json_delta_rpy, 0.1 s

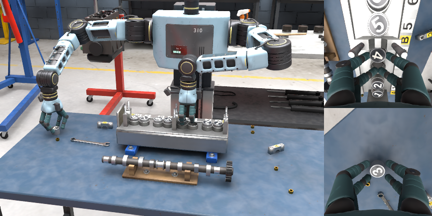R 313 -550 831, 0 1 -100, -86 50 0, 32, tips 18 -24 131, 19 24 131, -19 24 131, -19 -24 131. L 336 23 922, 0 1 -100, -100 0 0, 29, tips 19 22 131, 19 -23 131, -19 -7 127, -19 7 127. Base. Camera 1534 145 1516, -90 -17 -41, -18 98 -1

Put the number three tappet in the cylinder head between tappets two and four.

{"right": {"grip": 0.28}, "left": {"position": {"x": -0.5, "y": -0.3, "z": -0.7}, "grip": 0.13}}
